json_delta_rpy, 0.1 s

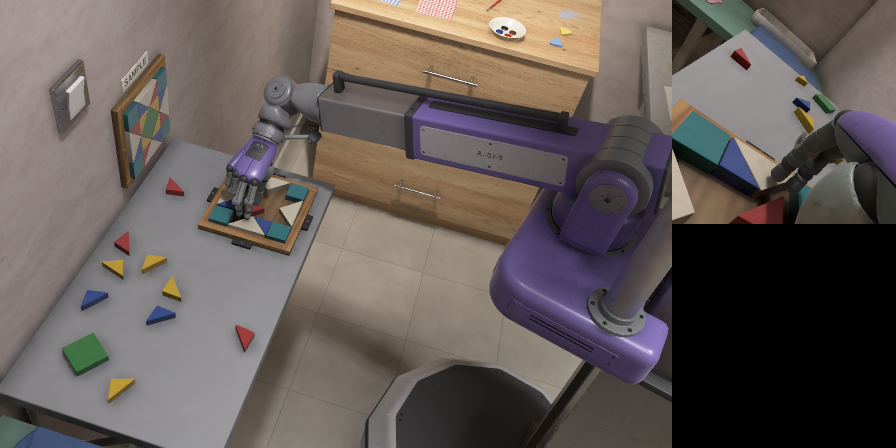R 637 186 34, -3 25 -97, -14 96 25, 39, tips 15 21 122, 23 75 122, 6 75 123, -8 31 78, -19 33 70. Base. Camera 68 1003 1071, 29 -62 -73, -84 -53 12

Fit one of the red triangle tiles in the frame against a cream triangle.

{"arm": {"position": {"x": 1.5, "y": 7.2, "z": 0.0}}}
